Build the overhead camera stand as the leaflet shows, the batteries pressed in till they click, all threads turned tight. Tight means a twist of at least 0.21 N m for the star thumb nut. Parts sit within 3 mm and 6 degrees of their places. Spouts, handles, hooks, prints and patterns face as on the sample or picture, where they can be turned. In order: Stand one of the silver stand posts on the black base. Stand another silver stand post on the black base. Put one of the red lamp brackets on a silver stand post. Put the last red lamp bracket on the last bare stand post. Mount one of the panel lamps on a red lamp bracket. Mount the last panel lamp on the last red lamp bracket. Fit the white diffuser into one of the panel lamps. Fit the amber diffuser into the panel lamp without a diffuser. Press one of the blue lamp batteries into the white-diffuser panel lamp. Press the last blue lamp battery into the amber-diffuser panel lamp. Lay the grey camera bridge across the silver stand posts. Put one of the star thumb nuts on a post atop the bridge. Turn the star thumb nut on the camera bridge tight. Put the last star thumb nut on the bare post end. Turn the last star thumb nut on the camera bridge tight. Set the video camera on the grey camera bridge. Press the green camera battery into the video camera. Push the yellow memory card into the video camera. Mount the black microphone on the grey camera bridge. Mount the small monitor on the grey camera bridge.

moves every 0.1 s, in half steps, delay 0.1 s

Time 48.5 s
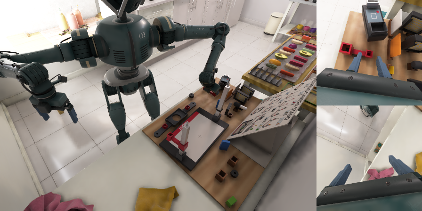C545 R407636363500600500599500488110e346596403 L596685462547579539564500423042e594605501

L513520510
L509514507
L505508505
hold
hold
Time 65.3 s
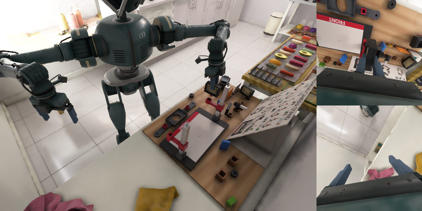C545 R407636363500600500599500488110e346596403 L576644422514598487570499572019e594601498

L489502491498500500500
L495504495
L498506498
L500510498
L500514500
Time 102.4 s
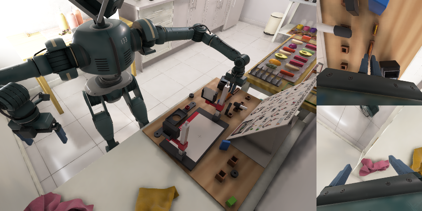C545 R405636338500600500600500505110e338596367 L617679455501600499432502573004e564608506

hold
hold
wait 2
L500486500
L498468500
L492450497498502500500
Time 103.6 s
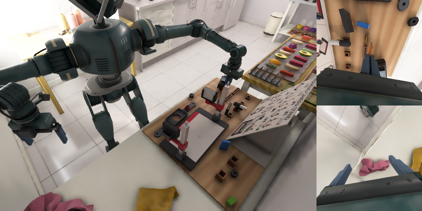C545 R405636338500600500600500505110e338596367 L604662450502600498443503582002e562605512

L382458464500536500500
L382458464500534500500
L382458464500534500500
L384458463500536502500
L384458459500536502500
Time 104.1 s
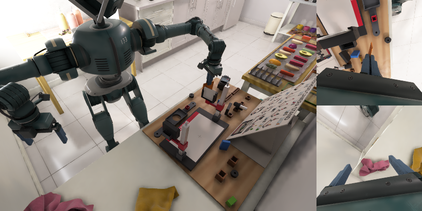C545 R405636338500600500600500505110e338596367 L572651441503600498473503596002e560603516

Re500500502 L387460451500536500500e523498445
L395460436500538500500e531496415
L405460423500540500500e533496387
L415464406500540500500e526496364
Re502498500 L431468394500540500500e514490359
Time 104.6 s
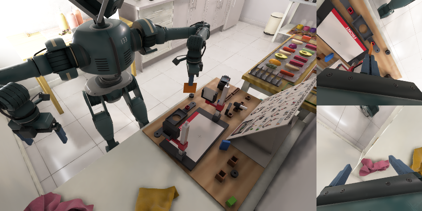C545 R405636338500600500600500505110e338596367 L544640424503600497509503600002e567602497

L444472388500540498500e500488361
L453472383500540498500e485478365
L455472383500538498500e474462378
L455472383500538498500e463460384
L457474383498538498500
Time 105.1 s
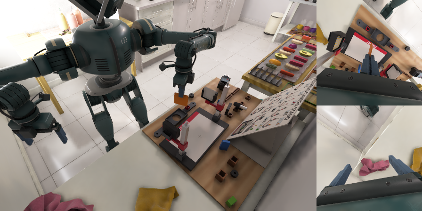C545 R405636338500600500600500505110e338596367 L529632393503600497544501590002e565597460

L460476388498536498500
L466482405500530498500
L475490428500524498500
L486502454498516500500
L495512477
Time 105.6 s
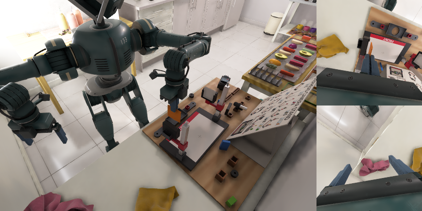C545 R405636338500600500600500505110e338596367 L520627367504600497568500573002e552591434

L499512492498502500500
hold
hold
hold
hold
L500504502
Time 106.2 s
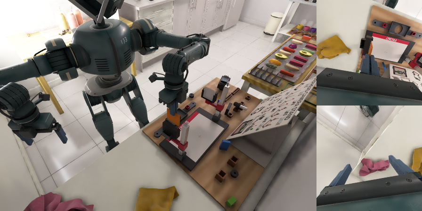C545 R405636338500600500600500505110e338596367 L520629366504600496569500572002e550592432

L499508504502500502500
L499510506
L499508504
L500510502
L500512500
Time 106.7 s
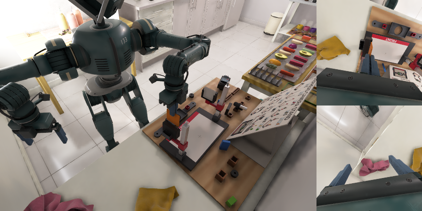C545 R405636338500600500600500505110e338596367 L519631367503600496569501572002e551593433

L500514498
L500516498
L498518498
L500520498
L500522498
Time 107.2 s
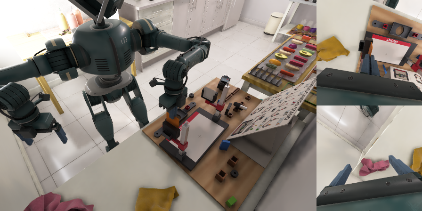C545 R405636338500600500600500505110e338596367 L519635366503600496569500572002e551595433

L502528498
L502532500
L502530500
L502526498
L500522498
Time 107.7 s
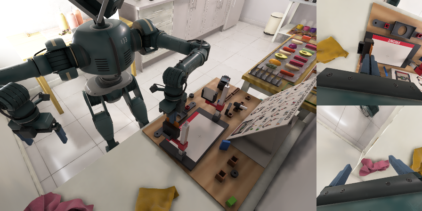C545 R405636338500600500600500505110e338596367 L520642366503600496569500572002e552600433

L500518500e502502502
L500514500
hold
hold
hold
L502504500500500500514
